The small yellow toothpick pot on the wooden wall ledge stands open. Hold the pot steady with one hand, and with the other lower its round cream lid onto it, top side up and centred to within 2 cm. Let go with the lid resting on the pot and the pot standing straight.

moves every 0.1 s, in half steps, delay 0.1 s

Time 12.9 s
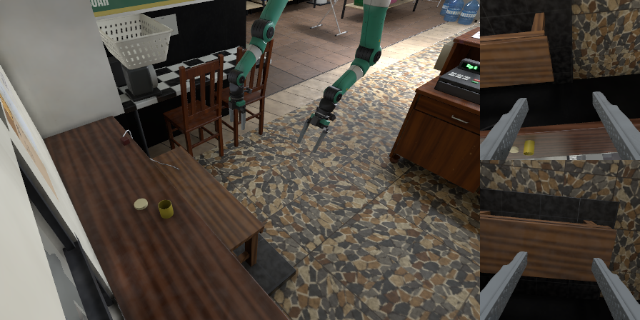C541 R496702553500600500562500421080e526597585 L574701505462588470562500421080e637613555

hold
B501500503
B503499513
B505498526
B508497539
B511496551
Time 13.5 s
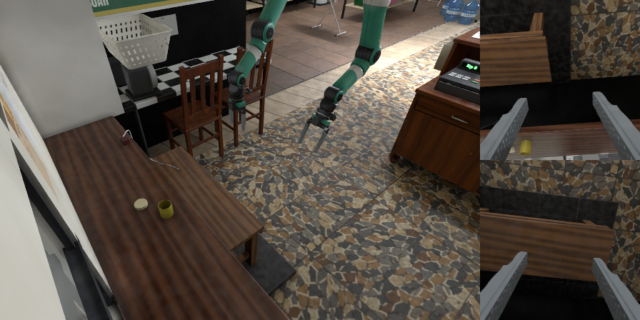C541 R496702550500600500565500424080e524597582 L575701504463588469565500424080e637613557

B513495562
B514495570
B516495576
B517494580
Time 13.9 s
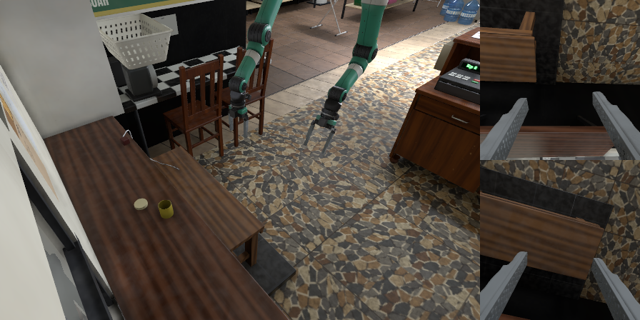C541 R498702530500600500578500437080e520597565 L585701501470588463578500437080e635613565

B517494582
B517494581
B516495578
B515495573
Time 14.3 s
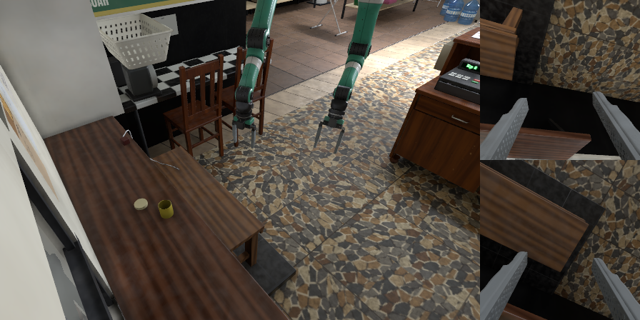C541 R506702507500600500590500457080e519597546 L597701499479588457590500457080e631613573

B514495565
B512495556
B509496545
B505498533
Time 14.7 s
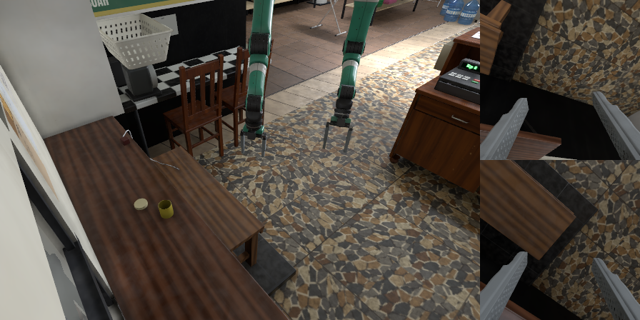C541 R515701491500600500596500474080e520597533 L606701499487588454596500474080e627613578

B502500519
hold
hold
hold
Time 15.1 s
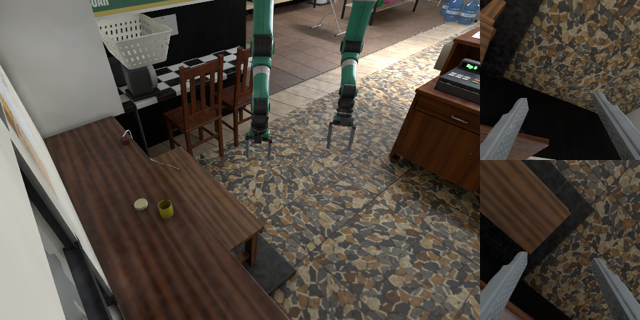C541 R519701488500600500598500478080e522597531 L609701500490588453598500478080e627613579

hold
hold
R492494485496512499500 L496496483499492504500
R482486469491524498500 L491490463497482511500
R466474447485542498500 L484482434495470522500
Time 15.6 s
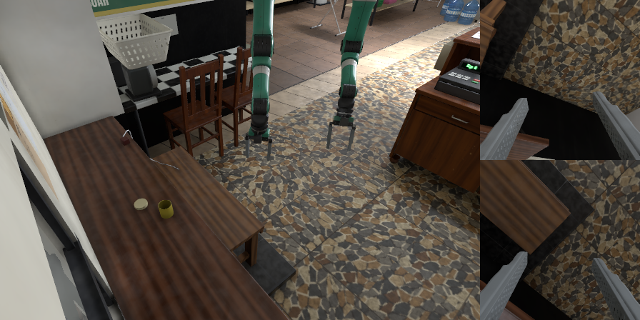C541 R518701487500600499597500475080e521597531 L609700499490588453598501480080e627614578

R454462431483556496500 L480474412493460529500
R440452418478568493500 L477466392493450537500
R430444410475576490500 L474458377492444541500
R423438412472580488500 L474450368491442546500
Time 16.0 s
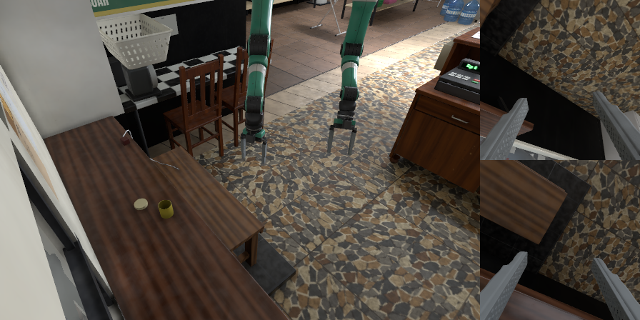C541 R512696477501600490587494451080e518595530 L606697487487584448599515499080e625615571

R416434412472582486500 L475442366490442550500
R412430419472582486500 L477436366490442552500
R406426420471580484500 L477430368493444553500
R401422426471580482500 L478424369493444553500
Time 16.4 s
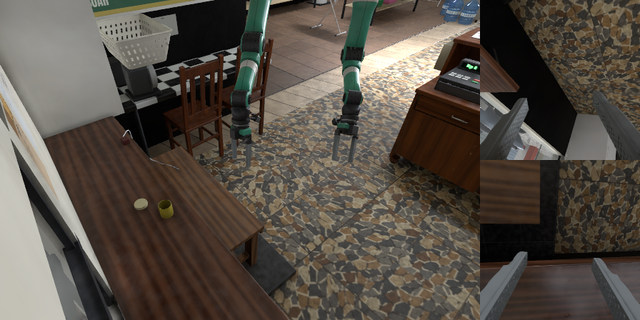C541 R496684461499596472549476416080e510593528 L601687462483576437583545533080e621616554

R396420431469578481500 L481418373493446555500
R392416438468578479500 L481414375492448558500
R388412445468578477500 L484408376492450560500
R383406451465576476500 L486404378492452560500
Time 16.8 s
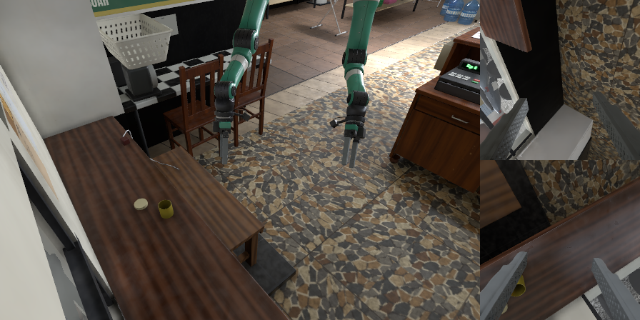C541 R479670450493590457504457410080e503590528 L598673440481568429550569552080e619613540

R380404458465576474500 L489398381495452561500
R378402464462574472500 L490394385495454563500
R375396471460572473500 L491388389495456563500
R373394480460570471500 L492384393494458565500
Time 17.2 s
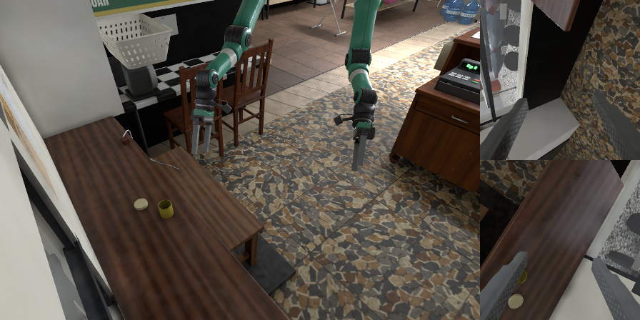C541 R459654443485581444459443428080e495587529 L596656420479558421507581558080e618608527

R373390486457570469500 L495378396494460567500
R371386495457568467500 L496372400494462567500
R371384503455568468500 L499368403495464569500
R369380514453564468500 L500364407495466569500
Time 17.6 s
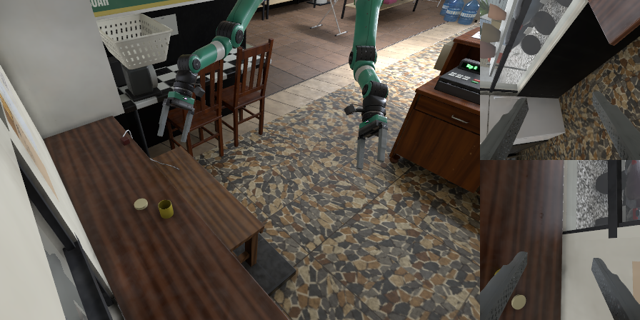C541 R437635441474570434427441466080e488583531 L595636403478547415463577552080e617601514

R369378522451564467500 L501360413495468571500
R369372530446560466500 L503356419495470571500
R371370538444558466500 L504354423495474573500
R376368547444556466500 L505350429495476573500
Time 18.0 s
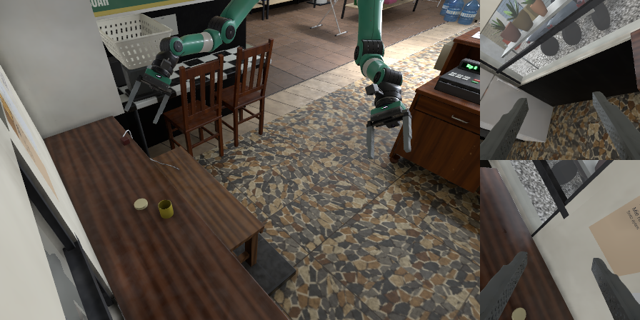C541 R418617444462558428413452507080e482581534 L595615390477537410430558542080e616594506

R381368552442554467500 L507350436495478573500
R391374558445548468500 L507358447496480567500
R403384559448542472500 L507372455496484561500
R422406552457532478500 L506396466497488548500
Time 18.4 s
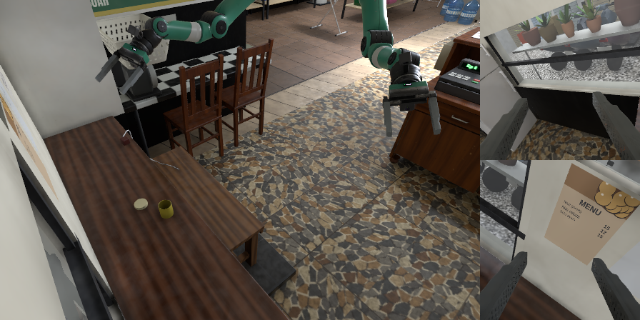C541 R398595452449543425414478546080e475577538 L596590378476525406408524530080e616583497

R442428541466524486500 L504420476497492538500
R467458525480514493500 L503452487
R484480512 L503478495499498511500
hold
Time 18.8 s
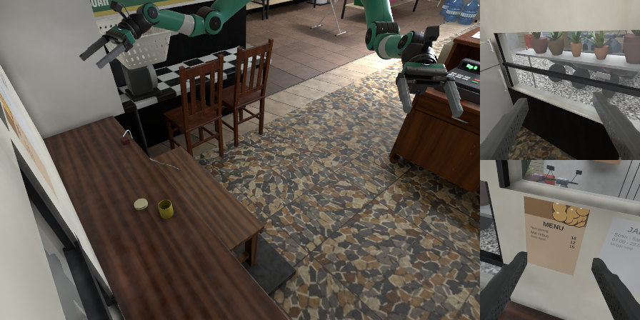C541 R386581460441532426422499562080e471575541 L597575373476518404403501524080e617575492

L500500500
R500500500500500500500
hold
R500502500 L500502500
R500506500 L500506500
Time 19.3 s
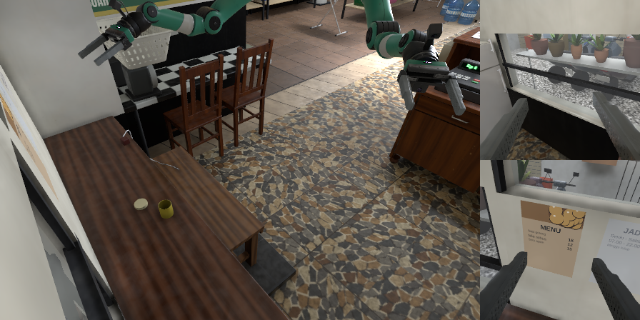C541 R386581460440532426422500563080e470575541 L597574373477517404403500524080e617575492

R500514500e500514500 L500514500e500512500
R500522500e500524500 L500522500e500522500
R502532500e500534500 L500532500e500534500
R500538500e500540500 L500536500e500540500
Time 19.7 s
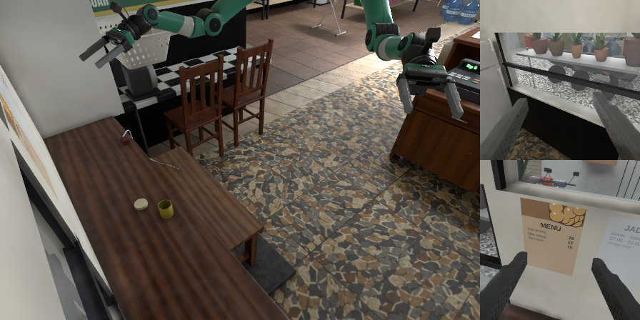C541 R386583460440532426422500563080e471577541 L597577373477517404403500524080e617577492

R500546500e500548500 L500544500e500546500
R500554500e500554500 L500554500e500552500
R500560500e502556500 L500560500e500556500
R500564500e502558501 L500566500e500556502
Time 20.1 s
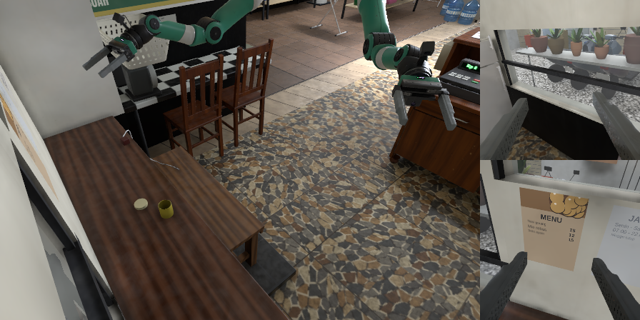C541 R386591460440532426422500563080e471584541 L597585373477517404403500524080e617584492

R500564500e502556501 L500564500e500556502
R500558500e500554500 L500558500e500554500
R500554500e500554500 L500552500e500552500
R500552500e500552500 L500550500e500552500
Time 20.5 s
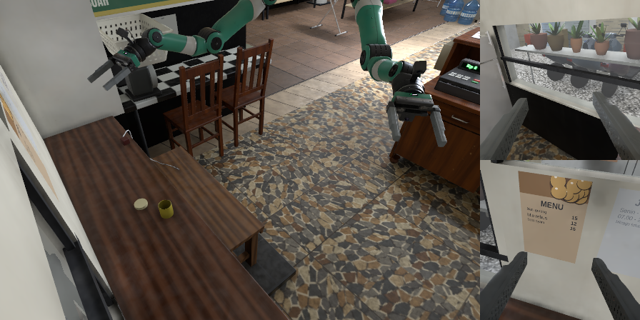C541 R386603460440532426422500563080e471596541 L597597373477517404403500524080e617596492

R500552500e500552500 L500552500e500552500
R500550500e500552500 L500550500e500552500
R500552500e500554500 L500552500e500552500
R500554500e500554500 L500554500e500554500
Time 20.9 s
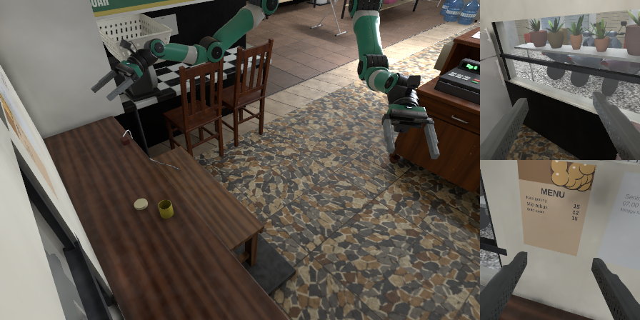C541 R386610460440532426422500563080e471602541 L597604373477517404403500524080e617603492

R500554500e500554500 L500554500e500554500
R500552500e500554500 L500554500e500554500
R500554500e500554500 L500554500e500554500
R500554500e500554500 L500552500e500554500
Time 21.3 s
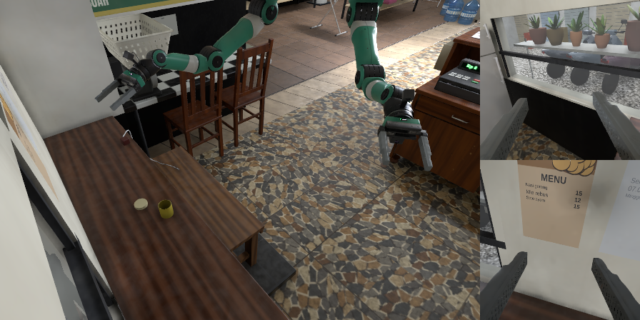C541 R386620460440532426422500563080e471614541 L597614373477517404403500524080e617614492

R500554500e500554500 L500552500e500552500
R500552500e500554500 L500552500e500552500
R500554500e500554500 L500556500e500554500
R500554500e500554500 L500554500e500554500
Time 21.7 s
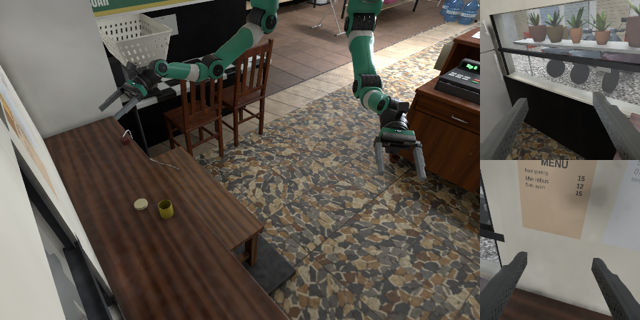C541 R386629460440532426422500563080e471623541 L597623373477517404403500524080e617623492

R500554500e500554500 L500554500e500554500
R500556500e500554500 L500554500e500554500
R500554500e500554500 L500554500e500554500
R500552500e500554500 L500554500e500554500
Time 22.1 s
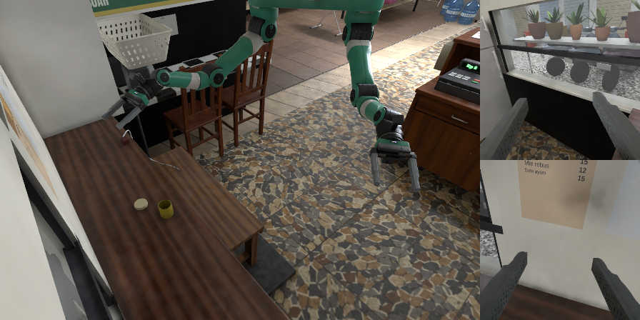C541 R386638460440532426422500563080e471630541 L597631373477517404403500524080e617630492

R500554500e500554500 L500554500e500554500
R500552500e500554500 L500552500e500554500
R500554500e500554500 L500554500e500554500
R500554500e500554500 L500556500e500554500
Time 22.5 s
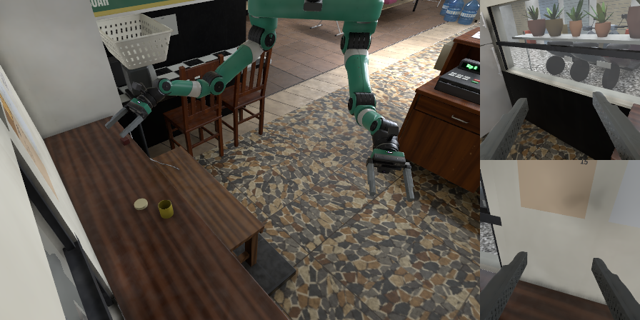C541 R386648460440532426422500563080e471641541 L597641373477517404403500524080e617641492

R500552500e500554500 L500554500e500552500
R500552500e500552500 L500552500e500552500
R500552500e500552500 L500550500e500552500
R500552500e500552500 L500550500e500552500
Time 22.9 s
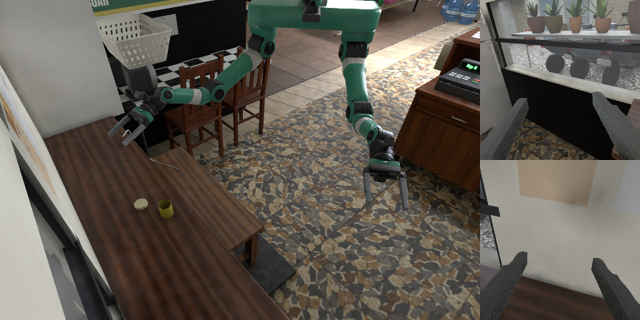C541 R386655460440532426422500563080e471648541 L597649373477517404403500524080e617648492

R500554500e500554500 L500552500e500552500
R500554500e500554500 L500554500e500552500
R500552500e500554500 L500554500e500552500
R500552500e500554500 L500554500e500552500
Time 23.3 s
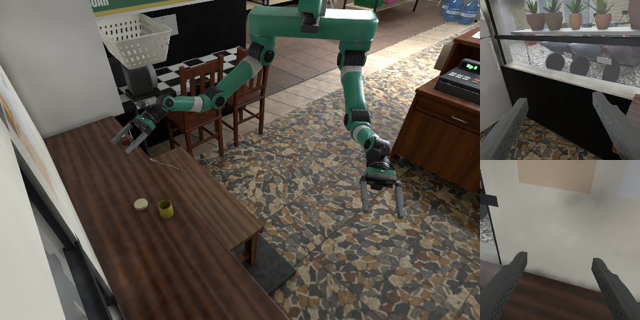C541 R386664460440532426422500563080e471656541 L597658373477517404403500524080e617657492

R500552500e500554500 L500554500e500554500
R500554500e500554500 L500554500e500554500
R500552500e500554500 L500550500e500552500
R500546500e500552498 L500546500e500550498
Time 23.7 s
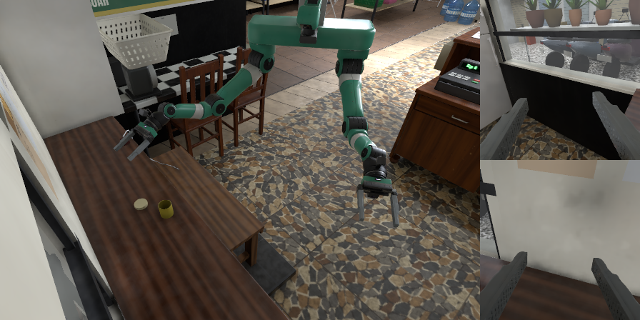C541 R386673460440532426422500563080e471665541 L597667373477517404403500524080e617666492

R500538500e498548499 L500538500e500548498
R500530500e500538498 L500530500e500538498
R500522500e500526498 L500522500e500526500
hold
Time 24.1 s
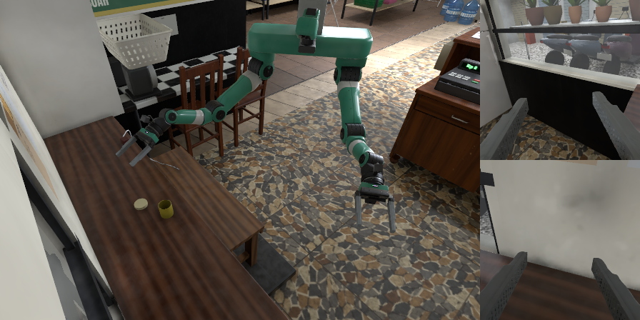C541 R386680460440532426422500563080e471675541 L597674373477517404403500524080e617675492

hold
hold
hold
R500506500 L500506500
R500514500e500512500 L500512500e500512500
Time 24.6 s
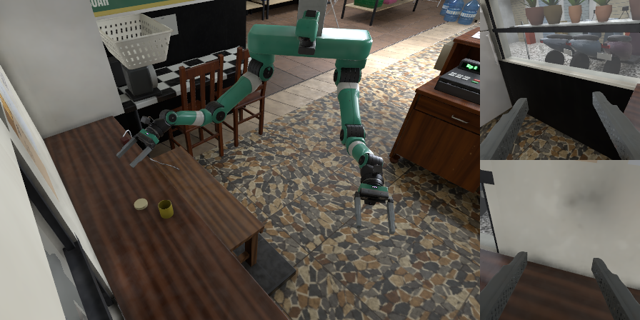C541 R386680460440532426422500563080e471675541 L597674373477517404403500524080e617675492

R500526500e500526500 L500526500e500526500
R500538500e500540500 L500538500e500540500
R500550500e500550500 L500550500e500550500
R500560500e502556500 L500562500e500556500
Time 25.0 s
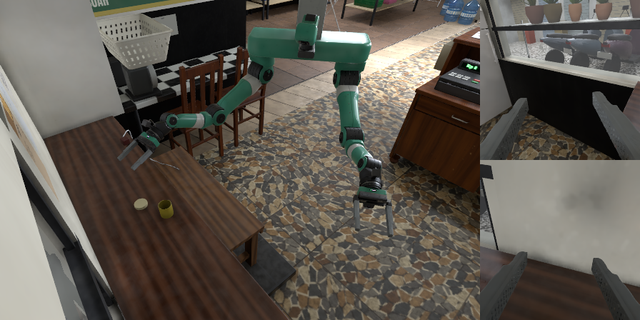C541 R386685460440532426422500563080e471678541 L597679373477517404403500524080e617679492

R500568500e502560501 L500568500e500558502
R500564500e502558501 L500564500e500556502
R500558500e500556500 L500556500e500554500
R500554500e500554500 L498554500e500554500
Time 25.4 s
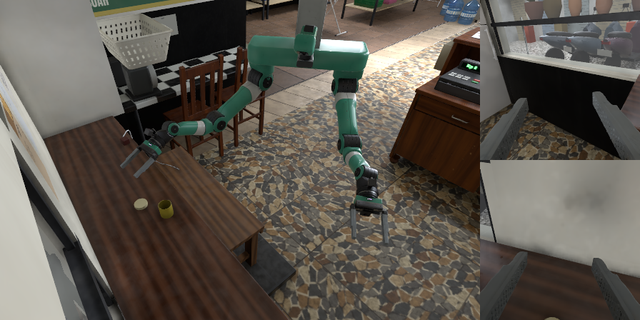C541 R386697460440532426422500563080e471690541 L597691373477517404403500524080e617690492

R500552500e500552500 L498550500e500554500
R500552500e500552500 L500552500e500552500
R500554500e500554500 L500554500e500552500
R500552500e500554500 L500552500e500552500
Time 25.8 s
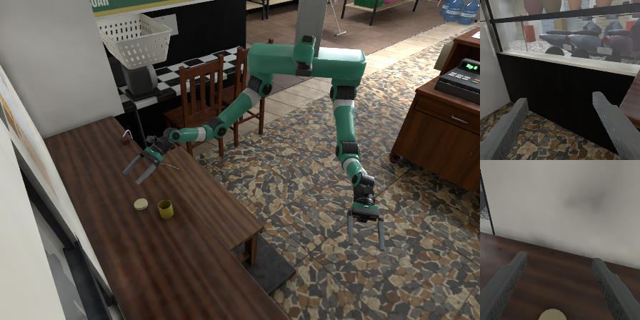C541 R386705460440532426422500563080e471697541 L597698373477517404403500524080e617697492

R500552500e500554500 L500552500e500554500
R500556500e500556500 L500556500e500554500
R500556500e500554500 L500556500e500554500
R500554500e500552500 L500552500e500552500
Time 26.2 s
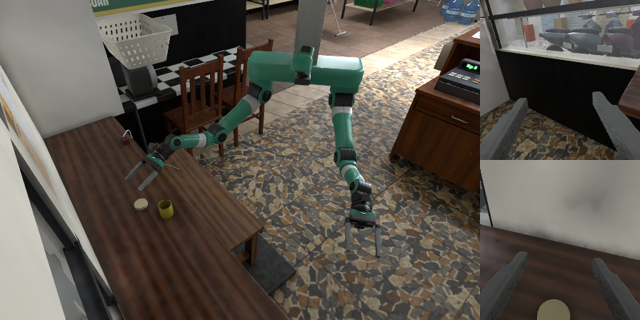C541 R386714460440532426422500563080e471706541 L597708373477517404403500524080e617706492

R500550500e500552500 L500550500e500552500
R500552500e500554500 L500554500e500554500
R500552500e500554500 L500554500e500554500
R500550500e500552500 L500550500e500552500
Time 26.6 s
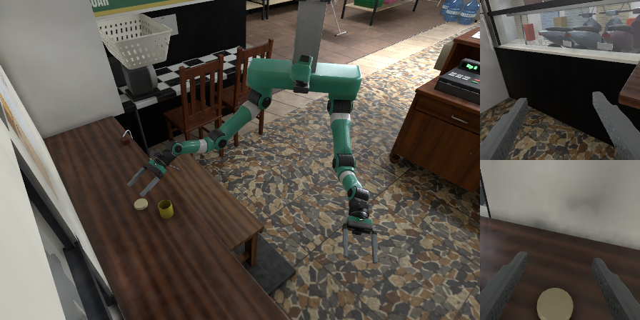C541 R386724460440532426422500563080e471717541 L597718373477517404403500524080e617717492

R500542500e500548498 L500540500e500550498
R500528500e498538499 L500528500e500538498
R500514500
hold
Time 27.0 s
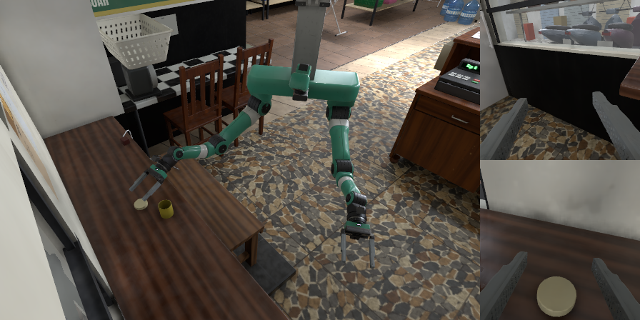C541 R386729460441532426422500563080e471724541 L597723373477517404403500524080e617724492

hold
hold
R500504500
R500512500
R498524499
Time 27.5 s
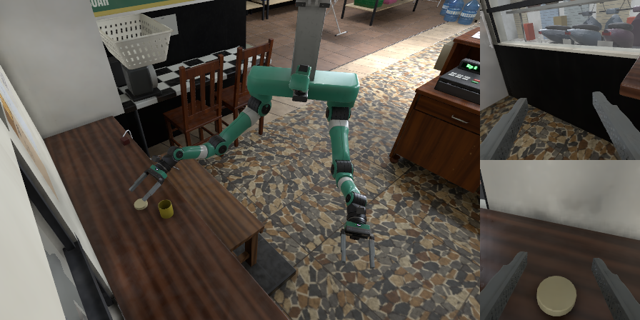C541 R386729460440532426422500563080e471724541 L597723373477517404403500524080e617724492

R498542499
R497558497
R497562497
R497558497500502500500
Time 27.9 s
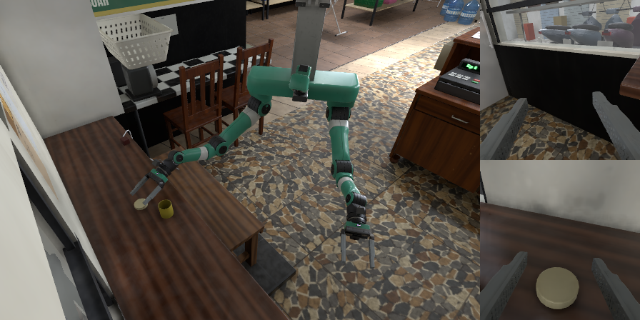C541 R386736460441532426422500563080e471725542 L597723373477517404403500524080e617724492

R498546499
R500536498
R500522500
R500512500
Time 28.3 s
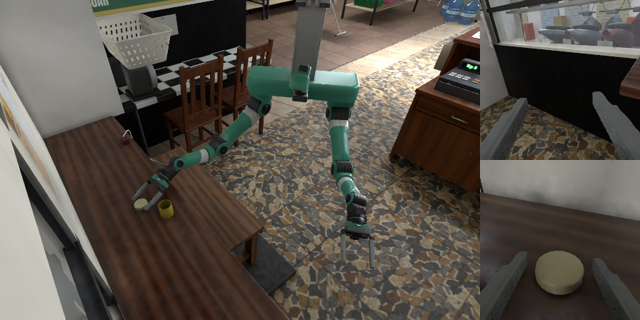C541 R385745459440532427423500563080e471726541 L597723373477517404403500524080e617724492

hold
hold
hold
R500500500500500500494
hold
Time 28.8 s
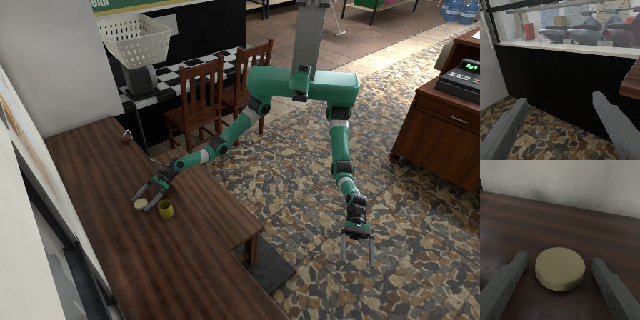C541 R385745459440532427423500563080e471726541 L597723373477517404403500524080e617724492

hold
R500500500500500500494
hold
R500500500500500500494
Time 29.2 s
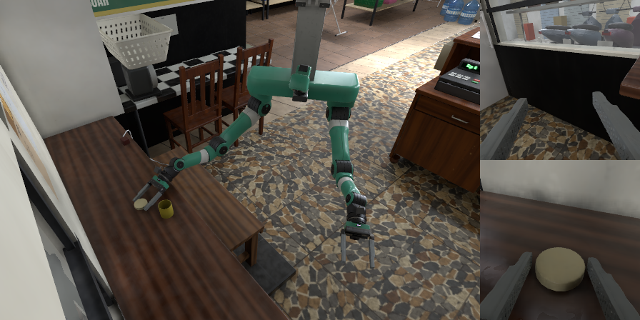C541 R385745459440532427423500563068e471726541 L597723373477517404403500524080e617724492

hold
R500500500500500500494
hold
R500500500500500500494
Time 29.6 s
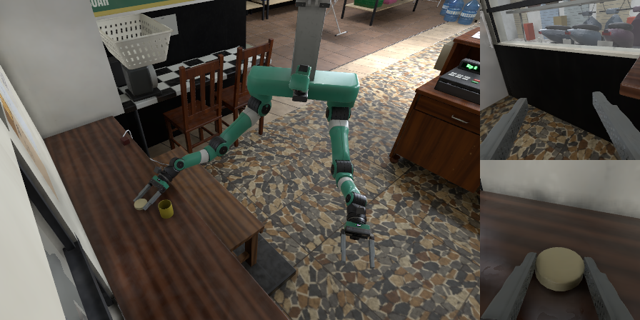C541 R385745459440532427423500563057e471726541 L597723373477517404403500524080e617724492

hold
R500500500500500500494
R500498500
R503484503498500500500
R507468511495500503500
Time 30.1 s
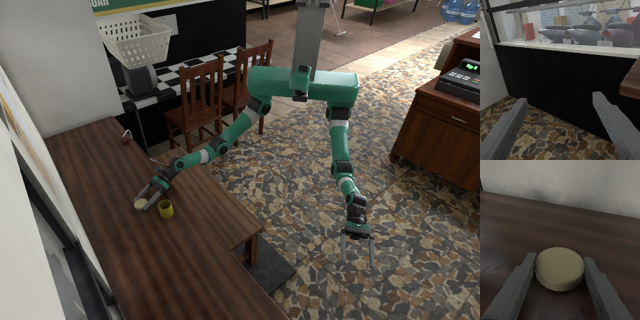C541 R385745459440532427423500563056e471726541 L597723373477517404403500524080e617724492

R519454528485500508500
R537450549479500514500
R562448569474498519500
R583446585470498522500
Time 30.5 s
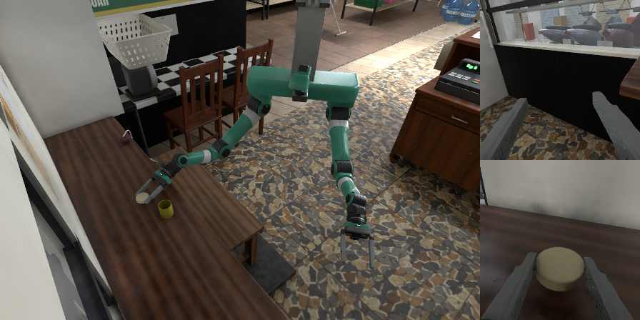C541 R389737464438523425423501563056e475733545 L596723373477517404403500524080e617724492

R599446591471496524500
R605446591472496521500
R603448584476496520500
R595452575480498517500
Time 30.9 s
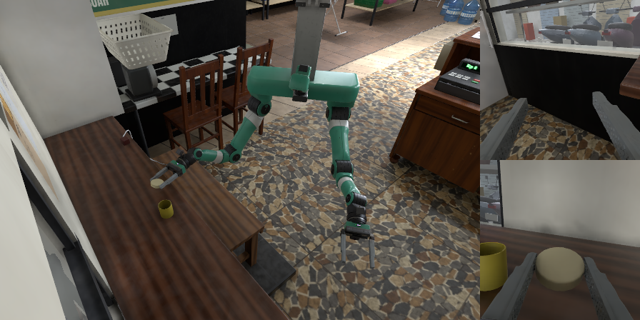C541 R405729479438503422422501562056e488751557 L597723373476517404403500524080e617724492

R576460557483498515500
R558470541488498511500
R532482523
hold
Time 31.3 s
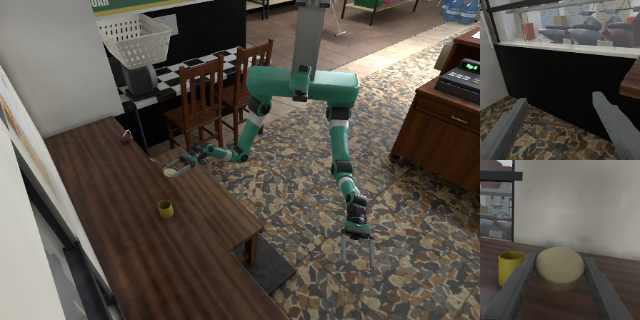C541 R418722489439492421421501561056e499758565 L597723373477517404403500524080e617724492

hold
R500500500
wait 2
R501500498
B500500499
R503500495 B500500498
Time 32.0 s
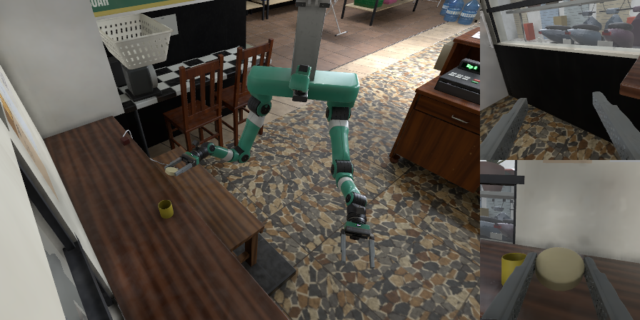C541 R419722490439491421421500561056e500759566 L597723373477517404403500524080e617724492

R504500493500498500500 B500500497
R506500490 B500500496
R507500488500496500500 B500500495
R507500486 B500500494
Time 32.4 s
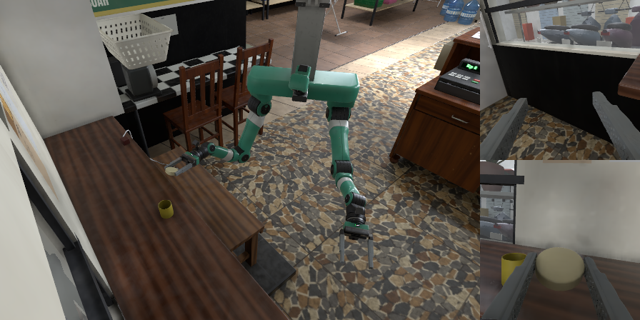C541 R419722490439491421421500561056e500759566 L595723373476517405403500525080e616724492

R508500484500496500500 B500500493
R511500479500496500500 B500500492
R513500476500496500500 B500500491
R514500474500496500500 B500500490
